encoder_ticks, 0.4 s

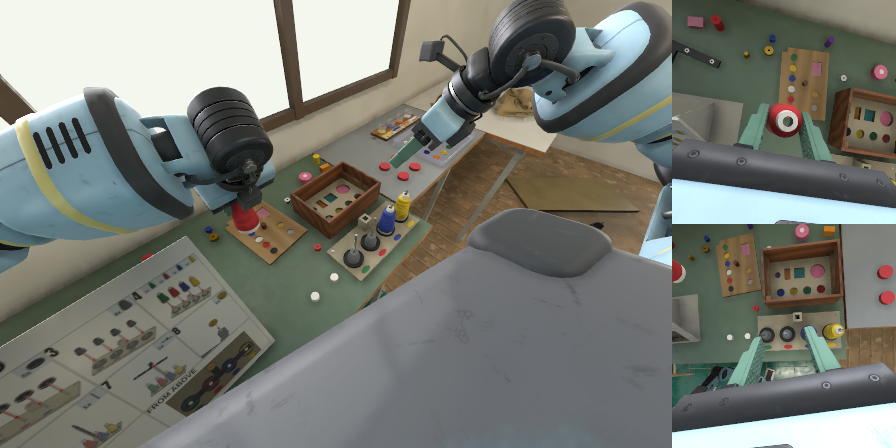R joints 107 85 -63 130 -87 81 22, 417 -343 1121, 46 20 -87, 42 -91 1, 52. L joints 114 5 -86 93 -116 101 100, 517 -30 1055, 48 13 -87, 26 -97 0, 38. Torso joints 452. Base. Head -30 50. Camera 153 -38 1363, 56 -32 -77, -50 -87 0
3267,3011,1336,3532,1062,2965,2302,52,3350,2099,1069,3111,729,3192,3189,38,452,0,0,2048,1706,2617

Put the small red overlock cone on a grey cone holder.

3267,3012,1336,3533,1063,2965,2302,52,3351,2100,1069,3113,729,3193,3190,28,452,-19,-65,2047,1706,2617
